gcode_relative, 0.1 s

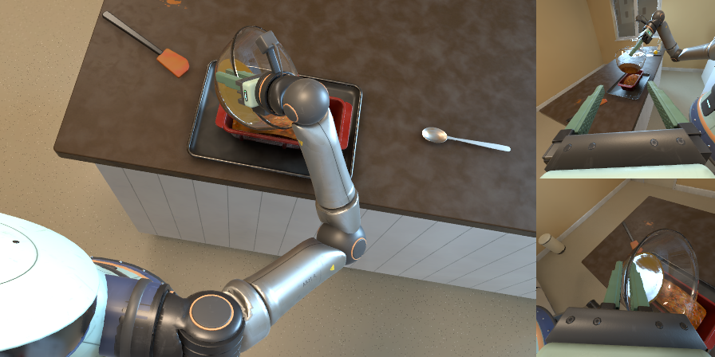R 493 -176 1187, 48 61 -63, 60 -75 -27, 11. L 348 201 1234, 44 -89 -16, -90 -44 -3, 80. Camera -8 -280 1995, 37 0 -93, 16 -99 6

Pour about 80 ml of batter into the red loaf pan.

T1 G91 G1 X3.6 Y-22.1 Z4.7 A3.0 B0.6 C-0.9 S0.0
